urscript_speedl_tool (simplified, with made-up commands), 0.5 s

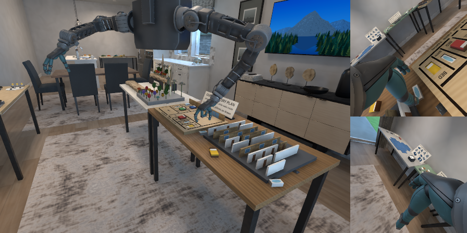R -700 160 1109, 0 100 0, -53 0 -85, 96, tips 15 -12 123, 21 106 124, 4 106 125, -13 107 122. L 190 442 1073, 0 100 1, 96 0 28, 76, tips 15 -1 124, 24 -92 126, 7 -93 126, -10 -40 66. Base. Camera 1366, 1 37 93, 100 -2 0

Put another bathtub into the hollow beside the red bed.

right: speedl(in_tool([0.000, 0.000, 0.000, 0.00, 0.00, 0.00]), a=5)
right: rq_move(0)
right: set_thumb([0.000, 0.000, 0.000])
right: set_index([0.000, 0.000, 0.000])
right: set_middle([0.000, 0.000, 0.000])
right: set_ring([0.000, 0.000, 0.000])
left: speedl(in_tool([-0.026, -0.005, 0.086, 0.00, 0.01, -0.02]), a=5)
left: rq_move(52)
left: set_thumb([0.000, 0.000, 0.000])
left: set_index([0.000, 0.000, 0.000])
left: set_middle([0.000, 0.000, 0.000])
left: set_ring([0.000, 0.000, 0.000])
set_base([0.000, 0.000, 0.000])
